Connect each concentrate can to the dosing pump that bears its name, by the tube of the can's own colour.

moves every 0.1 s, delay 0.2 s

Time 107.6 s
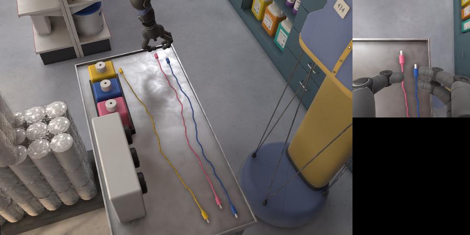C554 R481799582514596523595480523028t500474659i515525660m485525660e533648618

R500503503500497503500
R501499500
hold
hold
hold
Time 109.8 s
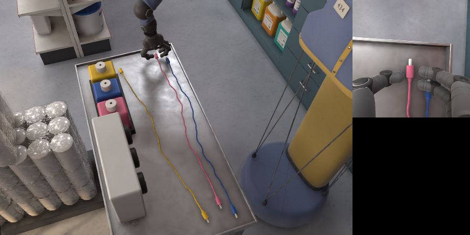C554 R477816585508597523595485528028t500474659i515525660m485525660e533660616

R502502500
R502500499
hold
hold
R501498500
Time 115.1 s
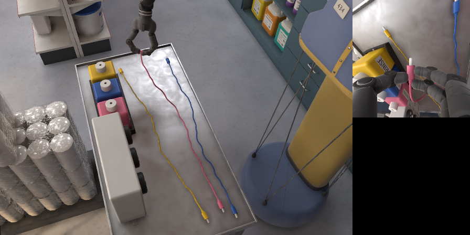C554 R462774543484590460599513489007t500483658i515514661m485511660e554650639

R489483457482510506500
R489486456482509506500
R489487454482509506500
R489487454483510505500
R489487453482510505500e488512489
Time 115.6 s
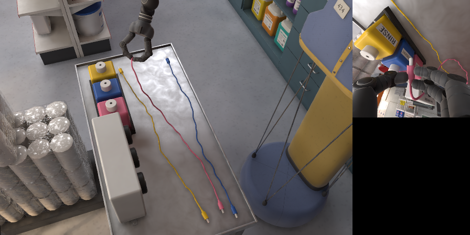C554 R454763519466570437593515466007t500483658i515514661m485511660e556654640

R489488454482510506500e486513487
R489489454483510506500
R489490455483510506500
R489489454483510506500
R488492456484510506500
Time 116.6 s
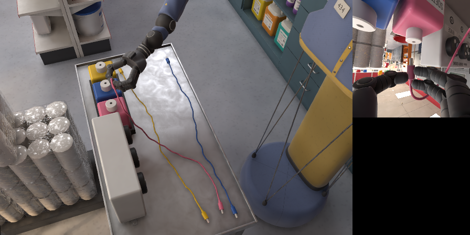C554 R438754475437525427576502435007t500483658i515514661m485511660e540673621

R495504492497502501500i500478487m500480488
Rt500520487i500480489m500483490
Rt500518490i500483491m500485492
Rm500485491
Rt500518489
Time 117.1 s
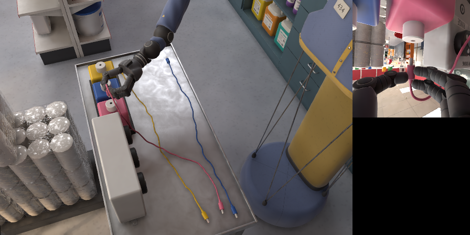C554 R434757470434519428574500432007t500483658i515514661m485511660e535680613

R501500499
R501501499
R501503499
R501503499499500499500
R502503499
R502503499
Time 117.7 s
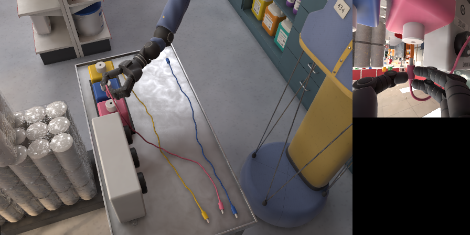C554 R434758469433519428574500432007t500483659i515514661m485511661e535681612

R502504499
R501503498499500500500
R501503498
R501503499
R501503500499500499500
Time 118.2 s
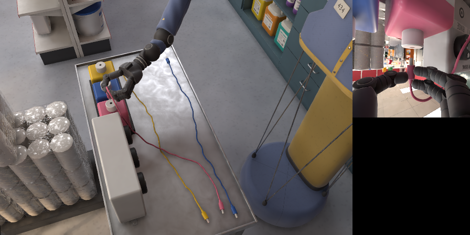C554 R434761469434519428574498432007t500483659i515514661m485511661e535682611

R501503500
R502503499
R502503499
R501504499
R501504499499500500500
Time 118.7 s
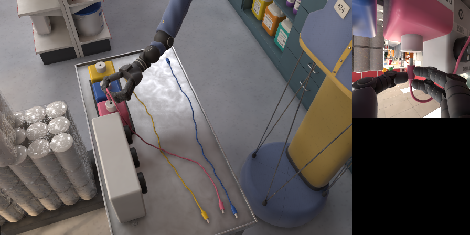C554 R434763469434519427574497432007t500483659i515514661m485511661e534684611

R502504499
R501503500
R501503500
R502503499
R502504499t500519488i500482489m500484490
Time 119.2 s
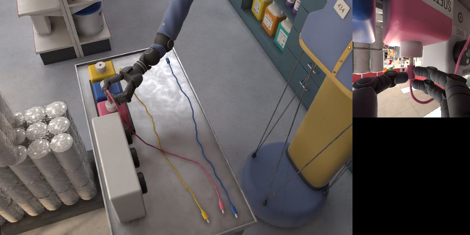C554 R434766469434518427574496432007t500483659i515514661m485511661e534686609

R501504499i500481489m500483490
R501506499t500520487e497502495
R501507499t500522485i500479487m500481488
R501508499t500524484i500477487m500479487
R501508500i500477486
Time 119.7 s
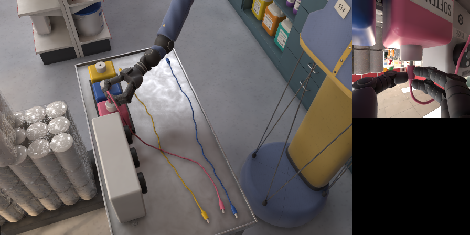C554 R434768469434518427574496432007t500483658i515514661m485511661e534687608

R502509500
R501510500
R501512500
R502514500
R502516500
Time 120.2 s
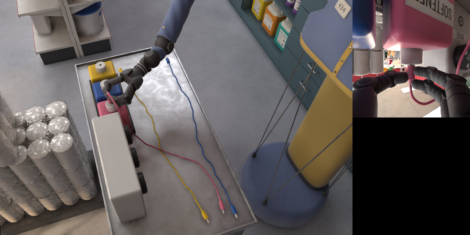C554 R434769469434518427574496432007t500483658i515514661m485511661e534688607

R502518500
R501516500
R501518500
R500520499
R500500499
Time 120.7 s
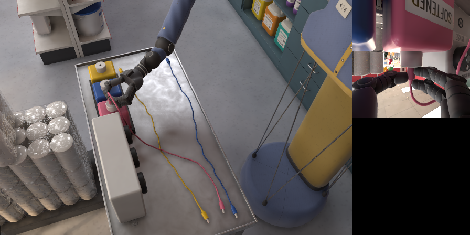C554 R434771469434517427574496432007t500483658i515514661m485511660e534689607

hold
hold
hold
hold
hold
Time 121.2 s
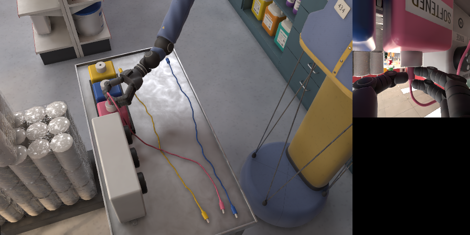C554 R433770469434519427574496432007t500483659i515514661m485511660e534688608

R502498499
R502495500
hold
Rt500522485i500479487m500481488
Rt500524483i500477486m500480487
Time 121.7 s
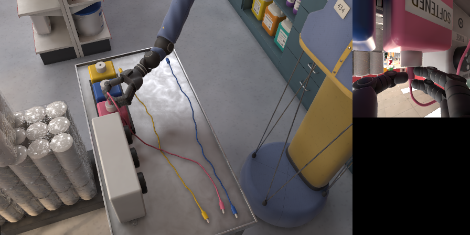C554 R434770469434519427574496432007t500483659i515514661m485511660e534688608

R502495499
hold
R502496499t500517489i500485490m500487491
Rt500503497i500499496m500502497
R502497500t500492501i500510498m500512499
Rt500490501i500511499m500513499
R502499500t500490502i500512501m500512501
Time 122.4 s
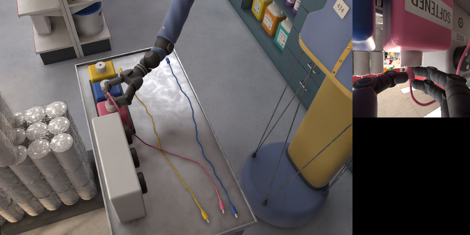C554 R434770469434518427574496432008t500483659i515514661m485512660e534688608

Rt500496500i500505501m500506501
R502499501i500501500m500501500
R505497505t500501499
R511496512502500499500m500499500
R517495518503499499500
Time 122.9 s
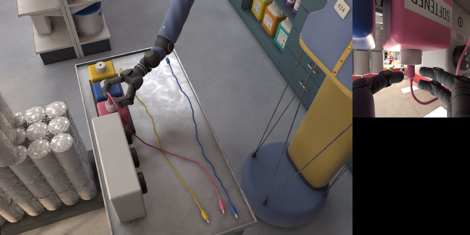C554 R434770469434518427574496432030t500473659i515525660m485525660e534688608

R523493527504497499500e513480525
R527493535506496498500
R528494540509494498500
R527496541511493497500
R525500539513491496500
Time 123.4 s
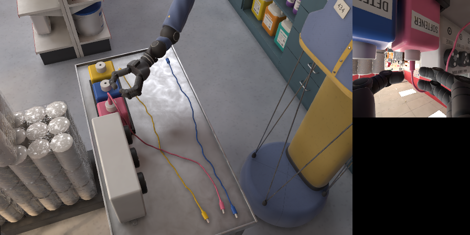C554 R443768481437524427575498434028t500474659i515525660m485524660e541679620

R522503536514491495500
R519506534516490495500
R517507532517489495500
R516508531517489495500
R516508531517490494500e507483508
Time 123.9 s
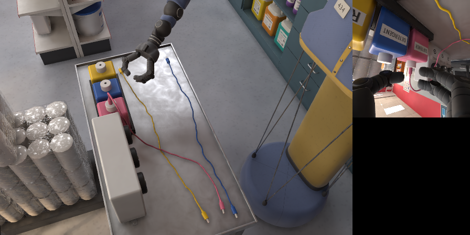C554 R456770503451548427585508448028t500474659i515525660m485524660e554663637

R516508531517490494500e503482505
R515508530517490494500e502487503
R515508531518489494500e500491501
R516509530518489494500
R515509530518490495500
